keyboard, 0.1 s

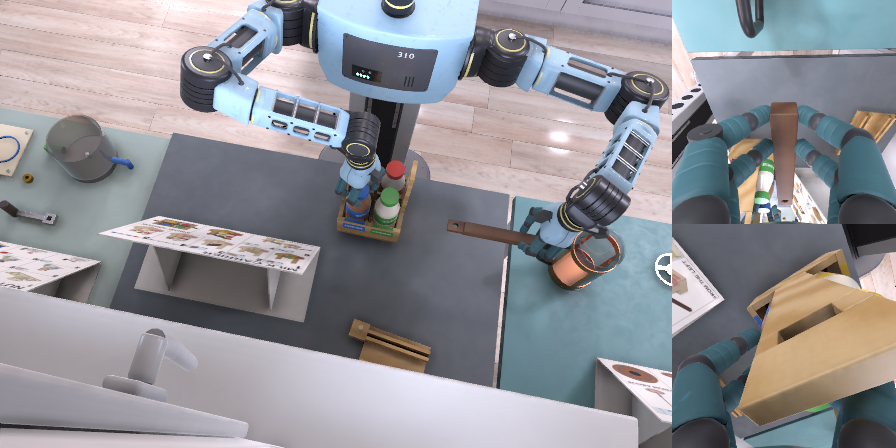R 69 1108 531, 5 100 -4, 68 0 74, 38, tips 20 -27 130, 19 27 131, -19 27 130, -19 -27 130. L 420 1052 390, -19 98 4, -22 0 -97, 18, tips 18 17 130, 19 -17 129, -19 -16 130, -19 17 130. Base. Camera 1286, 1 93 37, 100 -1 0

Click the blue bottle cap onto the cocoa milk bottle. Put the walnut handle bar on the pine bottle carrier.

R> z3 thumb -1 1 0 middle 0 -2 0 L> x15
